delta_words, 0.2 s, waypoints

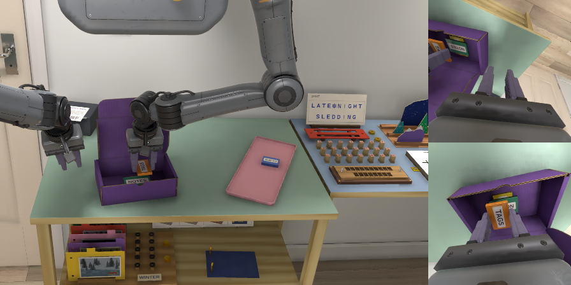R -141 781 1188, -6 98 17, -95 0 -31, 41. L -321 729 1098, 6 92 38, -95 16 -26, 28. Base. Camera 870, 4 50 86, 100 -8 0

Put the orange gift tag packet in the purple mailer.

R left 15 down 21 away 10 tipaway 0 close 2 L right 0 tipaway 0 B500500500
